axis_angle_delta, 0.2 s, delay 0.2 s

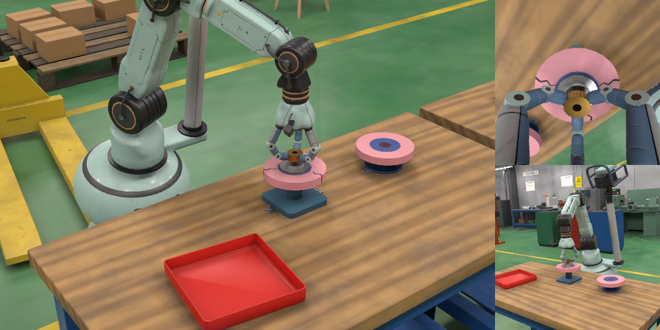R 417 175 970, -1 0 -100, -98 -21 1, 32, tips 0 -24 132, 21 11 132, -20 12 132. Base. Camera 1614 -777 1786, -72 49 -48, 57 82 -2

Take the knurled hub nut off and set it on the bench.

position: -0.1 -0.6 1.4; rotation: -0.20 -0.96 -0.19 0.5; gripper: 1.7; thumb: 0.0 0.6 -0.3; index: -0.6 -0.6 -0.4; middle: 0.7 -0.4 -0.4
base: 0.0 0.0 0.0
